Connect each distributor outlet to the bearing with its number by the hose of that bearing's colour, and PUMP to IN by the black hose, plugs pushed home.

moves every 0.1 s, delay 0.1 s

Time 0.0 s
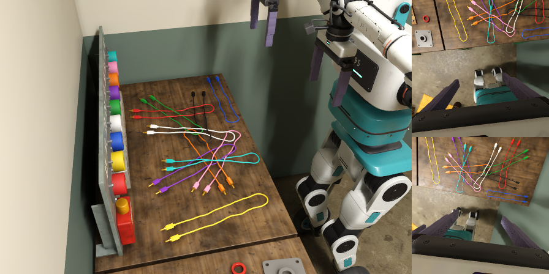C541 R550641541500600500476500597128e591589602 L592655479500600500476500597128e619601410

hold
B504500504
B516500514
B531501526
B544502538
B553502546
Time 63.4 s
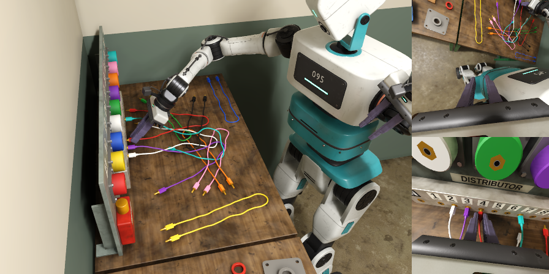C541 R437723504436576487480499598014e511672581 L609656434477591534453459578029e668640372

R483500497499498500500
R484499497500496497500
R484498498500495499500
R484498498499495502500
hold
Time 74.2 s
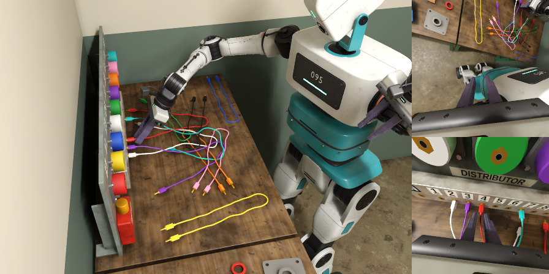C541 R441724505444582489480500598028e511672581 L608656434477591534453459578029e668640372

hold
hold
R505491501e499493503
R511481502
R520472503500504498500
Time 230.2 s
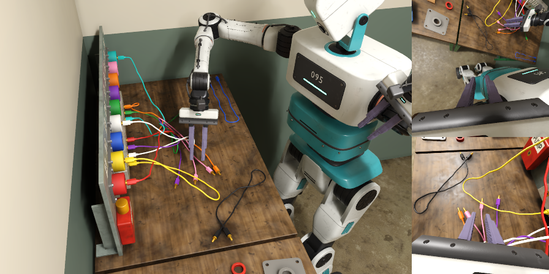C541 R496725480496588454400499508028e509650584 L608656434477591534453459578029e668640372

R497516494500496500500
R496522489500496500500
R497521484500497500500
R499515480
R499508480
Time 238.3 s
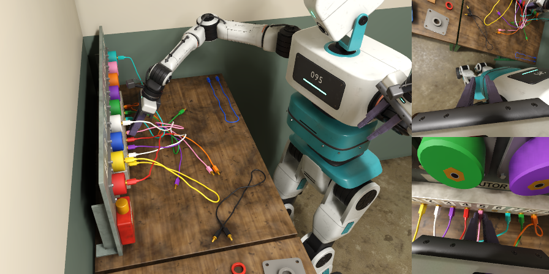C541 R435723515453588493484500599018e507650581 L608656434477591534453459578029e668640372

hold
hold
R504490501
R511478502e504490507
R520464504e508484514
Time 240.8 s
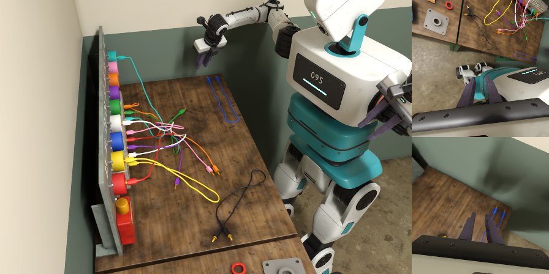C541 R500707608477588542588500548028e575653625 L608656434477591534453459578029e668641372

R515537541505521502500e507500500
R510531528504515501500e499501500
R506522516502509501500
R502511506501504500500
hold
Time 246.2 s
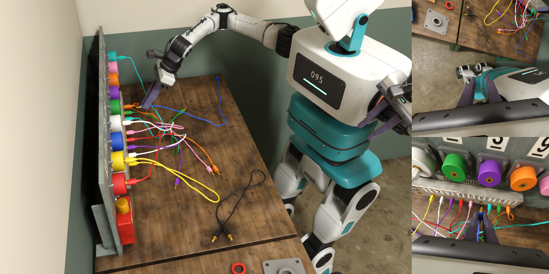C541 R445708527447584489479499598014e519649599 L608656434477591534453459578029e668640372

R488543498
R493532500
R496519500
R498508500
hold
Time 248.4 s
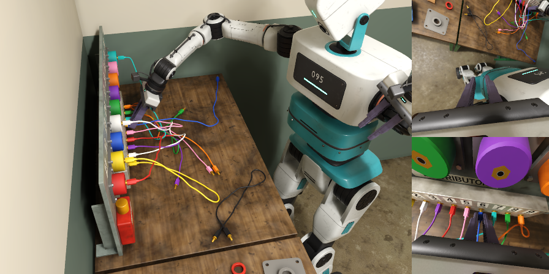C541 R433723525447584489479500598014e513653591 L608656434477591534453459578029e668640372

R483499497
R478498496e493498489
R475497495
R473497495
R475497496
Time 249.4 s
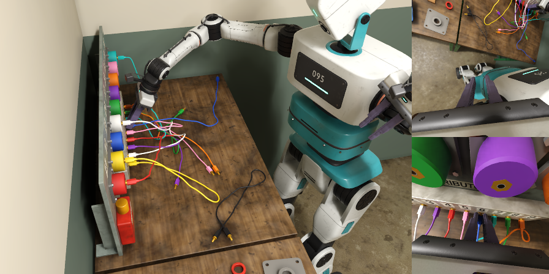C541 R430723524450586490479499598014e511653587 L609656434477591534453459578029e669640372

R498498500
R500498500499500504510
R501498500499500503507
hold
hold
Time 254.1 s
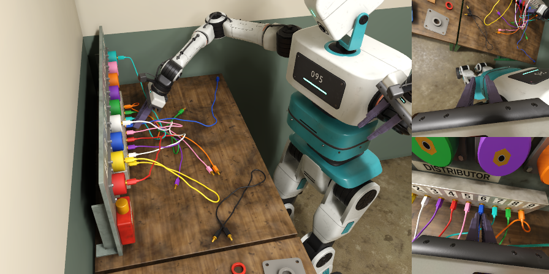C541 R436724526444582488479500598010e516654595 L608656434477591534453459578029e668640372

hold
hold
hold
hold
R505490502
R512478503
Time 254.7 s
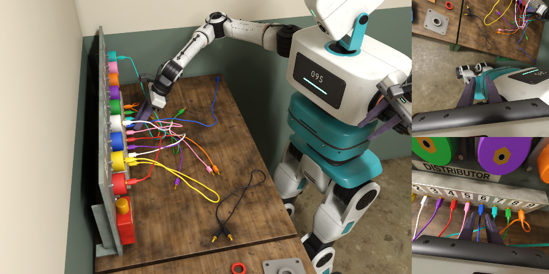C541 R437724526444582488479500598028e516654595 L608656434477591534453459578029e668640372

R521462505500502499500e508487512
R528451508501505497500e509485512
R530447512501510494500e507485506
R529450515501515491500
R527463518501521491500
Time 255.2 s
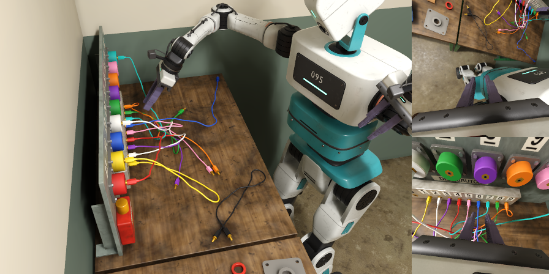C541 R450701531447585494490500599028e520648600 L608656434477591534453459578029e668640372

R525478520500525493500
R523488521500528495500
R521494522499529496500
R519498521499529496500
R519501521499528496500
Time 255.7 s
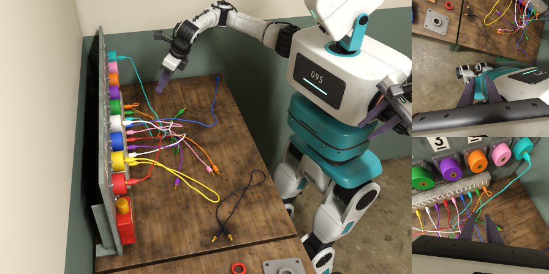C541 R462692542459590516537501593028e519645599 L608656434477591534453459578029e668640372

R518503520499528497500
R516505520499529498500
R514507519500529499500
R514510517500528499500e500500500
R512512516500528500500e500499500
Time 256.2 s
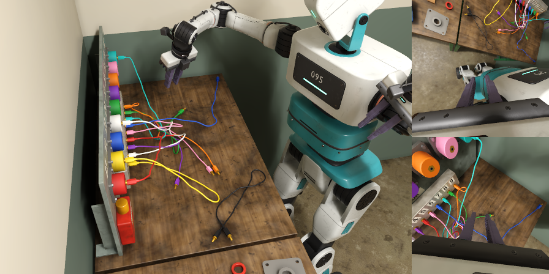C541 R471694552476592532580500561028e519645598 L608656434477591534453459578029e668640372

R510514516500528500500
R509518515501528500500
R508521515501528500500
R506525513501528501500
R505530512502528501500
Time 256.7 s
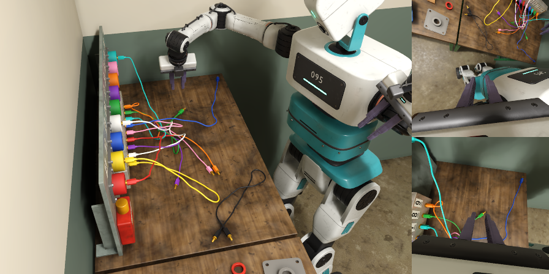C541 R477705561497591541600500507028e518647598 L608656434477591534453459578029e668640372

R503538509502527500500
R502543506501525500500
R501537504500518500500
R499526501500510501500
R499513499500504501500
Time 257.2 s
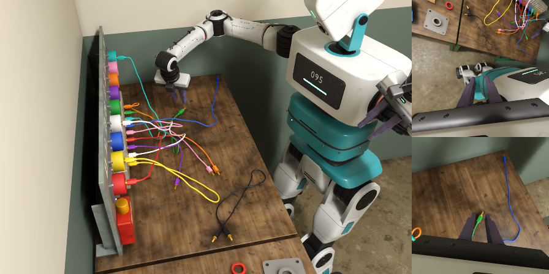C541 R478723564513590541595500469028e516652595 L608656434477591534453459578029e668640372

hold
hold
hold
hold
hold
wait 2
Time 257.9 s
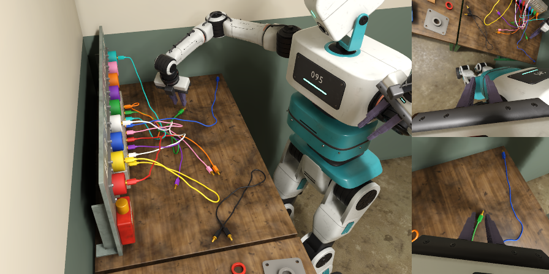C541 R478725564513590541595501468028e516653594 L608656434477591534453459578029e668640372

R499499500
hold
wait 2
R500507499500501500506
R500514499500502500500e497500496
R500521499500503500500
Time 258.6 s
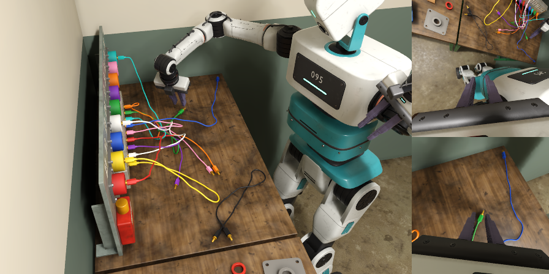C541 R477727564514590540594501467028e515653594 L608656434477591534453459578029e668640372

R499524498
R500521499
R500513500
hold
R500501500
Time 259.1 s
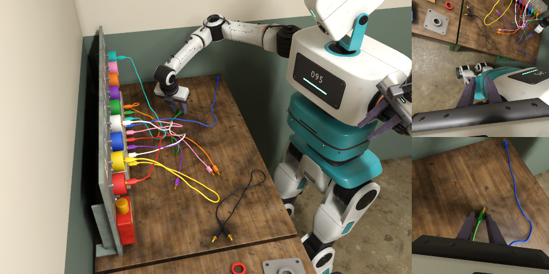C541 R477736563515590540593500465034e514655592 L608656434477591534453459578029e668640372

R499500500500500500466
hold
R500500500
hold
hold
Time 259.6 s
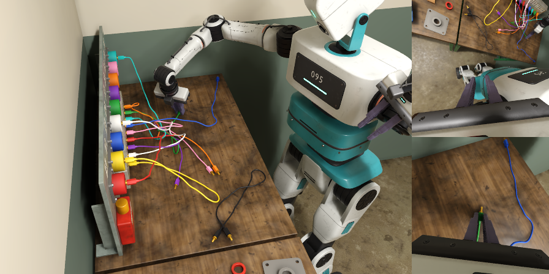C541 R477736564515590540593500464013e514656592 L608656434477591534453459578029e668640372

hold
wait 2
R502491502499498500500
R504481505499495500500
R507468508499487500500
R510460509499479500500
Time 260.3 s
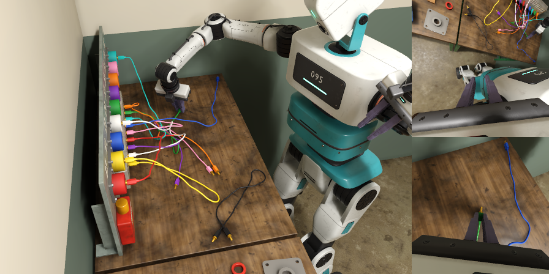C541 R478733564513591540595500468012e516654594 L608656434477591534453459578029e668640372

R511460508498476500500
R511464505498475499500
R508469500498474499500
R506471494498473499500
R504473489499473499500
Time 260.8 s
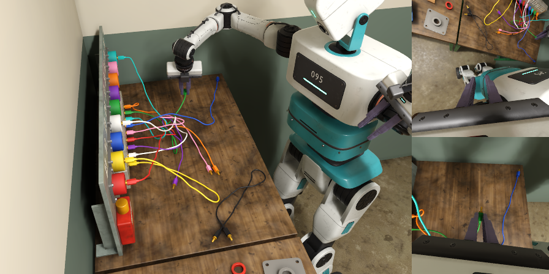C541 R483713567495592538599501512012e526649606 L608656434477591534453459578029e668640372

R503474485499474499500
R501475481498474498500
R500476479498474498500
R499477476498473498500
R498478474499473498500
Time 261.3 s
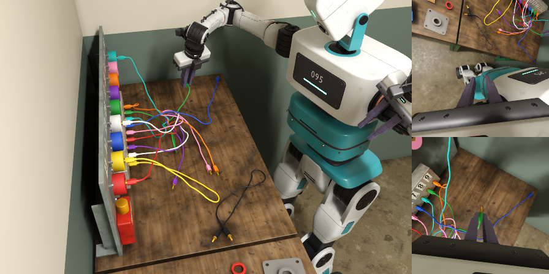C541 R484698559479594528581500559012e528647608 L608656434477591534453459578029e668640372

R495479471499473498500
R492480469499474499500e489491488
R488482465499474499500
R484484462499473499500
R480487458500473499500
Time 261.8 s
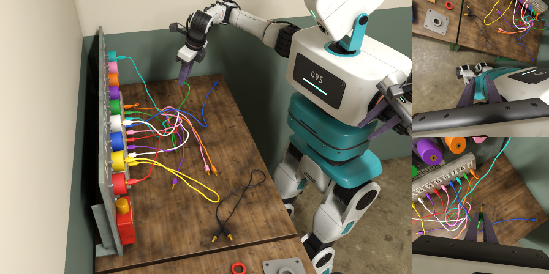C541 R481687542471595514543500590012e522643602 L608656434477591534453459578029e668640372

R476489456500474500500
R472492455499475500500
R469495456499476500500
R464501461499480501500e484495471
R460507468500485501500
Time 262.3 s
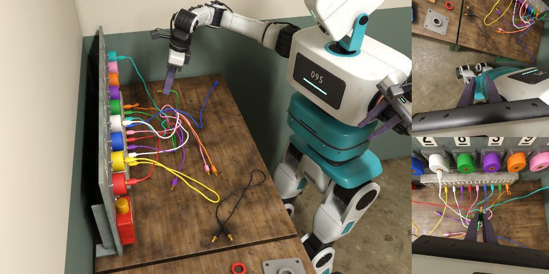C541 R467682519470595499495499600012e511641587 L608656434477591534453459578029e668640372

R459511477500491501500
R461513484499495501500
R471510491
R482506496
R491503499
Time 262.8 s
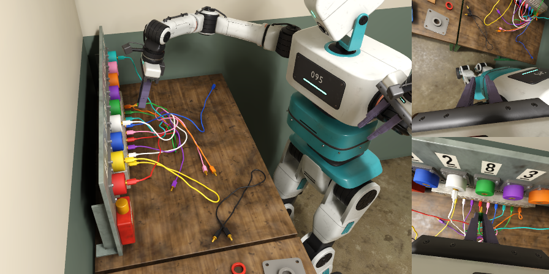C541 R447687507471595494479500598012e505641574 L608656434477591534453459578029e668640372

hold
hold
hold
hold
hold
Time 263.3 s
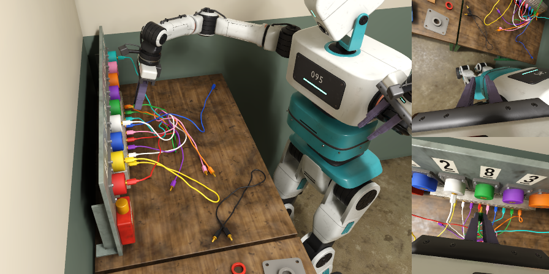C541 R445688507470595494479500598012e504642573 L608656434477591534453459578029e668640372

hold
R492498499499500503500
R485497498499500506500
R486498498
R490500498
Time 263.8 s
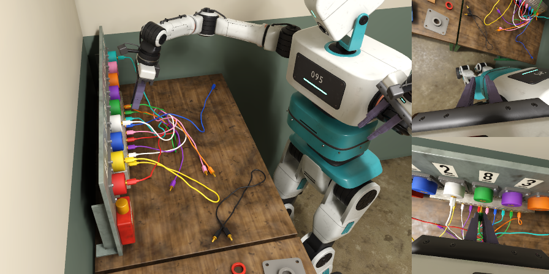C541 R442687507466594493479500598012e504642573 L608656434477591534453459578029e668640372

R491500498
R492500498
R492500498
R491500498
R492499498
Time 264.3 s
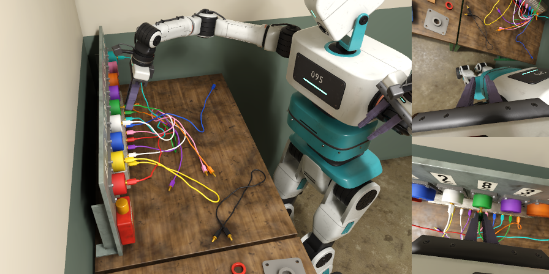C541 R437687506466594493479499598012e503642569 L608656434477591534453459578029e668640372

R493499498499501502500
hold
R496499499
hold
R495499499
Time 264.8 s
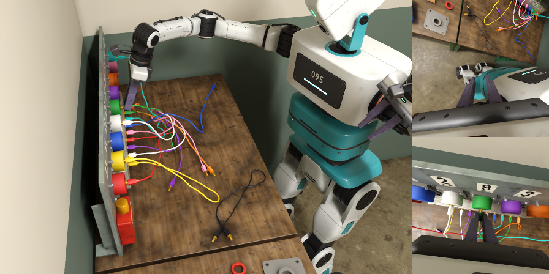C541 R437687505466594493480500598012e503642568 L608656434477591534453459578029e668640372

R490499498
R484498496
R480498496
R476498495
R475498495
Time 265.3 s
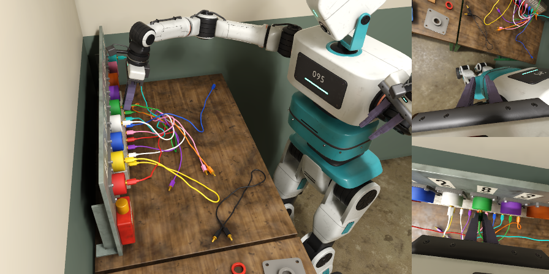C541 R436687505470595494479499598013e502641565 L609656434477591534453459578029e668640372

R474498495
R496504499500500500500
hold
hold
hold
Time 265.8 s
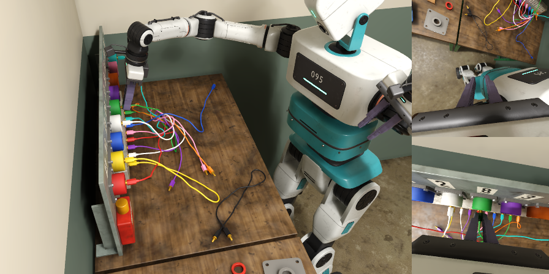C541 R436687505471596495480499598012e502641564 L608656434477591534453459578029e668640372

hold
R496506499497500508500
R497507499495500515500
R497505499496500511500
R496504498
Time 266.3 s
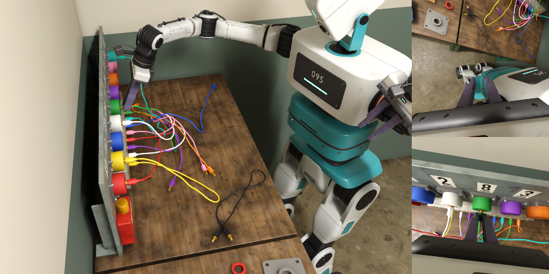C541 R436688505459591491480500598013e504643571 L608656434477591534453459578029e668640372

R492504498
R487504497
R483503495
R479503495499500503500
R478503495
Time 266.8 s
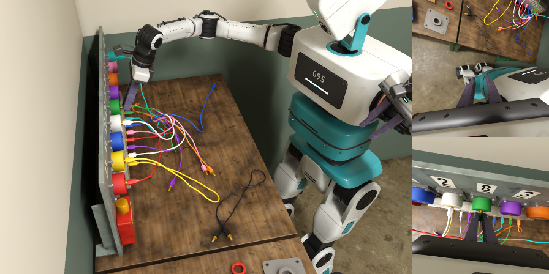C541 R435688505461592492480500598012e503643569 L609656434477591534453459578029e668640372

R479503495
hold
hold
R487504497
R494505498
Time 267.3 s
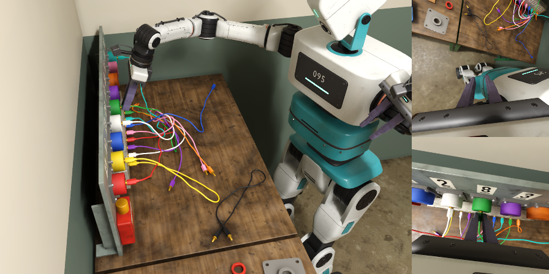C541 R435688505462592493480499598012e503643568 L609656434477591533453459578029e668640372

R497505499
R500505499499500503516
R500505499
hold
hold
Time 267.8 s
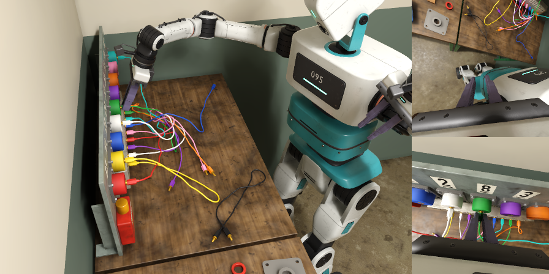C541 R435688505458591492480500598012e504644571 L608656434477591534453459578029e668640372

hold
hold
hold
hold
hold
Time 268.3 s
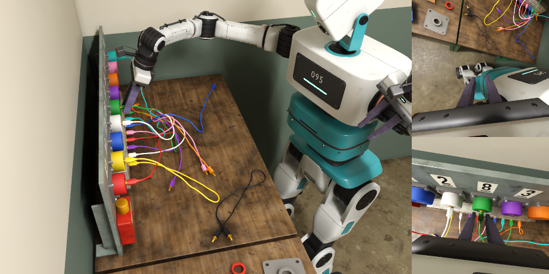C541 R435689505457590491480500598028e504644572 L608656434477591534453459578029e668640372

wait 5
R505490502
R512480502500499500500e503489506
R526471501500495499500
R540469500500490498500
R550478496501483497500
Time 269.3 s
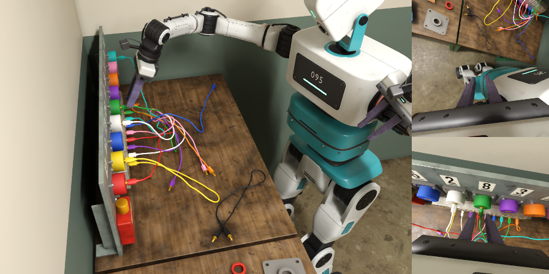C541 R441681506458590490477500597028e505641575 L608656434477591534453459578029e668640372

R555489492502476497500
R552499488502472497500
R547506486501472497500
R542511484501472498500
R539513483501472499500e503502506
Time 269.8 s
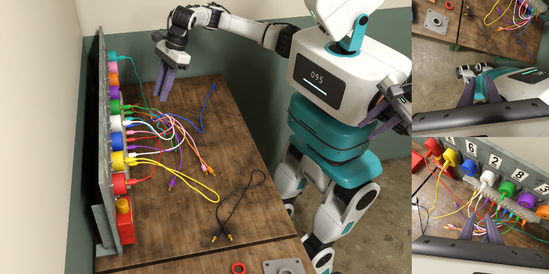C541 R470677500470592475435500576028e510642585 L608656434477591534453459578029e668640372

R536515483501472499500
R534517482500472499500
R532519482500472499500
R530520483499473500500
R528521483498473500500
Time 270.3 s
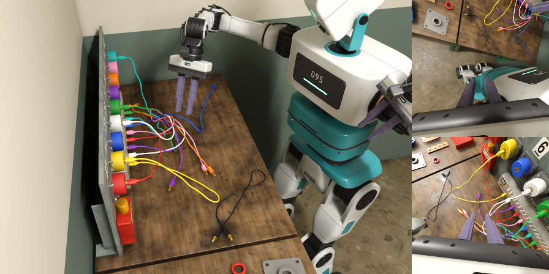C541 R487685491485593465407499538028e510644585 L608656434477591534453459578029e668640372

R526523484498472500500
R525527485498472500500
R522530486497473500500
R519535487497473499500
R516540488497473499500e496516489
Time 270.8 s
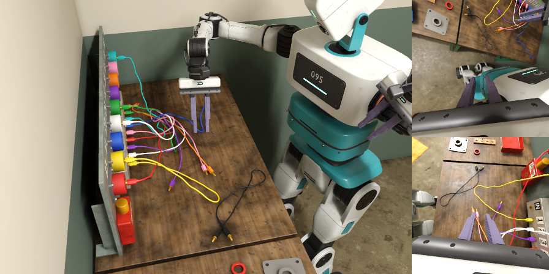C541 R501698483505591459401499487028e509651583 L608656434477591534453459578029e668640372

R514547489499475500500e495517486
R512551492501479501500e495518483
R508541495503485502500
R503527498503492502500
R501513500502497502500
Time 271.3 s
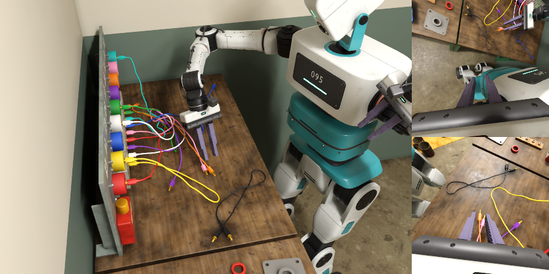C541 R508722477522591465415500447028e506660575 L608656434477591534453459578029e668640372

R500504501
hold
hold
hold
hold
R502500496499500499495
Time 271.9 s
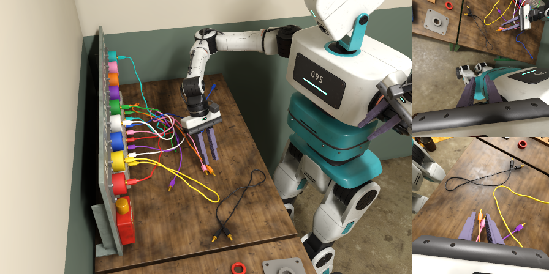C541 R508725477521592467416499445028e506661574 L608656434477591534453459578029e668640372

R505501493499499499500
R507504490498498499500
R507509490498498499500
R504514493
R501517498
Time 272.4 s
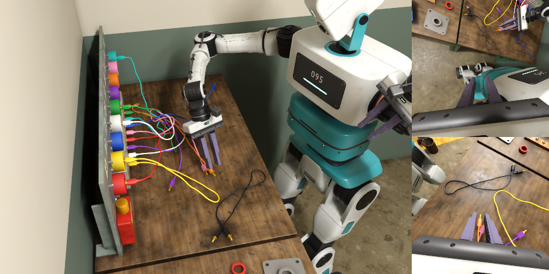C541 R511728473523591465418500443023e505663571 L608656434477591534453459578029e668640372

R500517501
R499516503
R495510507
R492505511
R493502510
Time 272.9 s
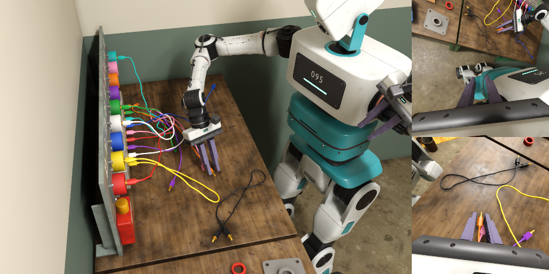C541 R509735475523591465418499443023e506666572 L608656434477591534453459578029e668640372

R495502508
hold
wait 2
R500502501501500500477
hold
hold
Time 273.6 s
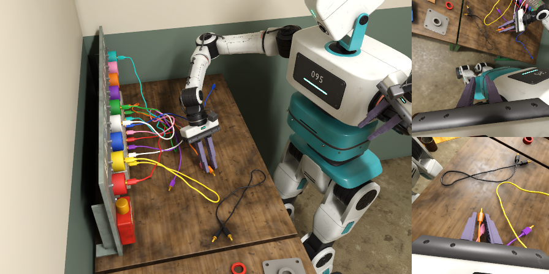C541 R508735477523591465418499443023e507666574 L608656434477591534453459578029e668640372

hold
hold
hold
hold
hold
R500493501501501499500
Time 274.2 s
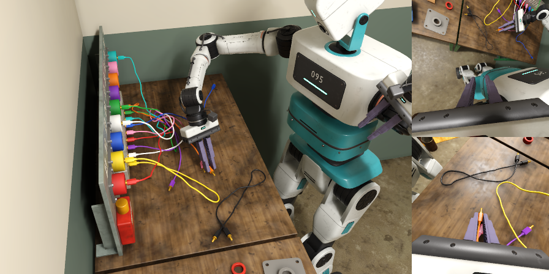C541 R508735477523591465418499443014e507666574 L608656434477591534453459578029e668640372

R499481502501503499500
R497464502500506500500e499482508
R496453504501510501500
R494448507502515501500
R492448510502519500500
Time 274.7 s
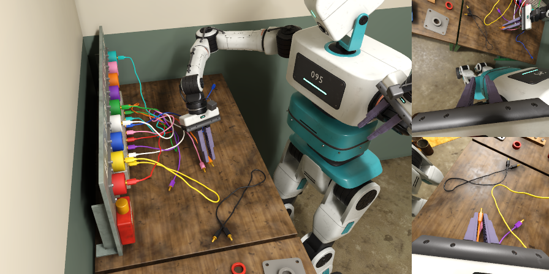C541 R506722479519591464413499451014e507660577 L608656434477591534453459578029e668640372

R487451515501522500500
R484455520501524500500
R481461524501526499500
R479466526501527499500
R478470528500527500500
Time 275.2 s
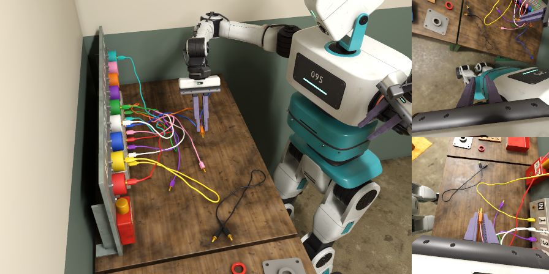C541 R499696488503592461400500492014e510650586 L608656434477591534453459578029e668640372

R477473529499527500500
R476477531499527500500
R474479533499527501500e516493521
R473482536498527501500e517494520
R472485538497527502500e518499520
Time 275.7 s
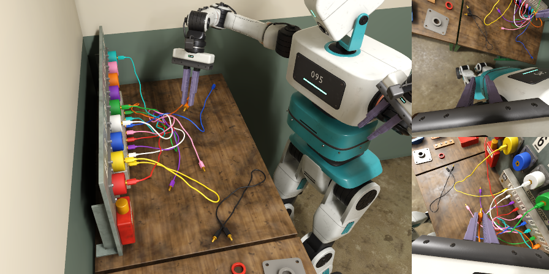C541 R486682504483591463409500542014e518645598 L608656434477591534453459578029e668640372

R470489541496527503500e520501520
R469492543496526504500e522501520
R467496545496525505500
R467501546496524506500
R465504545497522506500
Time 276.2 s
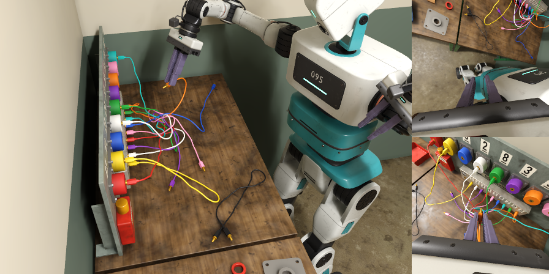C541 R468676530458586471444501583014e532646611 L608656434477591534453459578029e668640372

R464506543498521506500
R460510537498519505500
R457514530499516504500
R457517518500511502500
R460516507500506501500
